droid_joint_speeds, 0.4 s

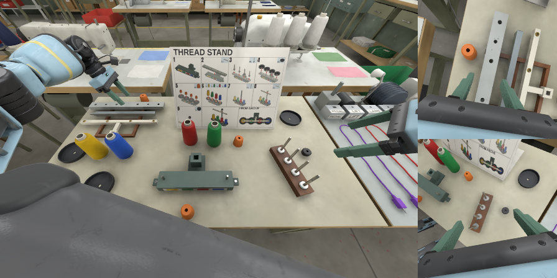R joints 135 67 -92 114 -74 67 -15, 506 -244 953, 23 45 -87, 89 -46 -1, 110. L joints 120 51 -96 33 -64 86 -93, 608 550 824, 9 -34 -94, -95 -30 1, 58. Torso joints 329. Base. Head 17 53. Camera 210 22 1221, 57 17 -80, 29 -96 0

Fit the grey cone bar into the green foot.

[0.00, 0.00, 0.00, 0.00, 0.00, 0.00, 0.00, 0.00, -0.02, -0.01, 0.01, -0.02, 0.01, -0.01, -0.02, 0.47, 0.000, 0.000, 0.000, 0.000, 0.00, 0.00]
